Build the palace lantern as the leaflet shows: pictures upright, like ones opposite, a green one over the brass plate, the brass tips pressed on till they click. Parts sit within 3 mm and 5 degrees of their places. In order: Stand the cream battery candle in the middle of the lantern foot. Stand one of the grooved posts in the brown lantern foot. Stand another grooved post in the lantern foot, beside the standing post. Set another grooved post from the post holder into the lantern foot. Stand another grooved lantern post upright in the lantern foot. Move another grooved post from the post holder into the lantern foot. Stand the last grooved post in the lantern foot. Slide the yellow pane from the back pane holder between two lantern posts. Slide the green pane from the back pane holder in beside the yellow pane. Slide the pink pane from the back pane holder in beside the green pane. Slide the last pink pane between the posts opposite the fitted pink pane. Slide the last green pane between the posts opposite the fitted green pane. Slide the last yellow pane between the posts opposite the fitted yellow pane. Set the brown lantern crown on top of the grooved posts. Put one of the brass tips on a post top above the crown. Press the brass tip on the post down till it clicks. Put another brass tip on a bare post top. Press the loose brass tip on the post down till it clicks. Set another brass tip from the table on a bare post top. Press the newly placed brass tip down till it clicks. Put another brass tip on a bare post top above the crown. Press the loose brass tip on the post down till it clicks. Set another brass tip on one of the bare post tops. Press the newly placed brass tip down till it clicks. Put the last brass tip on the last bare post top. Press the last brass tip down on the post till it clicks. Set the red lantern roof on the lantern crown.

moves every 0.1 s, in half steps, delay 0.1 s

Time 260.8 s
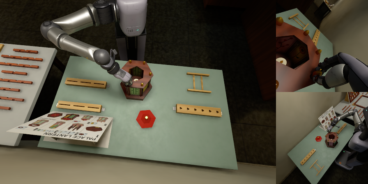C569 R488660328504600496590494457008t513528605i520549606m505549605r491536547e400616374

hold
hold
hold
hold
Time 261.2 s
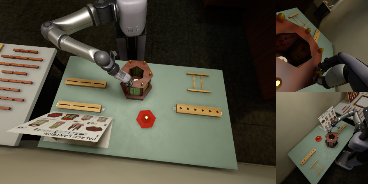C569 R488662328505600495590494457008t513528605i520549606m505549605r491536547e399617374

R501500502t502511497i498494498m500495498
R501496502501500502500t501504499i499498499m500498499
R503486501506500506500t500499500i500501500m500501500
R504476500509500511500t500498500i500502500m500502500
R504476500t500497500i500503500m500503500
R504482500506500506500t500497500i500503500m500504500
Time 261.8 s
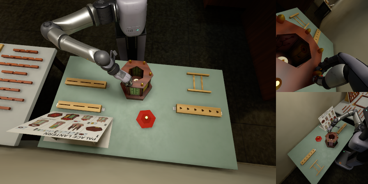C569 R488660328502600498590498457012t513526605i520551606m505550605r491536547e401615372

hold
Rt500500499i500502500r500499503
Rt500501500r500498505
Rr500498506
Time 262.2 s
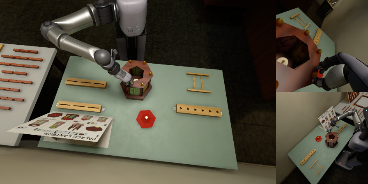C569 R488658328500600500590500457017t513524604i520554606m505554606r491535548e401615372

Rt500504500i500494500m500495500r500499506
Rt500506500
R503500501498500501500t500506500i500493500m500494500
Rt500505500i500493500m500494500
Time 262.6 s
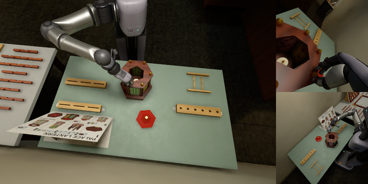C569 R488658328500600500590500457009t513528605i520549606m505550606r491533555e401615372

R503502501t500505500i500493500m500494500
R501508502t500502499i499497499m500499499
R501516502t501508497i499496498m500497497r500500499
R501522502i499498499r500500498
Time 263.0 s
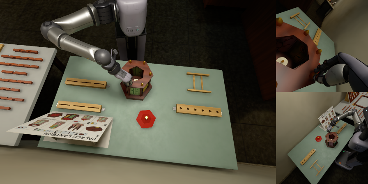C569 R488659328500600499590500457002t513531605i520544606m505547605r491534555e401615372

R501528502
R501536502m500496499r500501498
R500540500
R498542501
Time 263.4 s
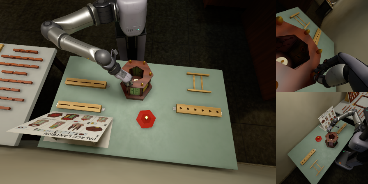C569 R488659328501600498590498457003t512530604i520544605m505547604r491534553e401615372

R498538501505500504500
R498528501
R498518501
R498516501
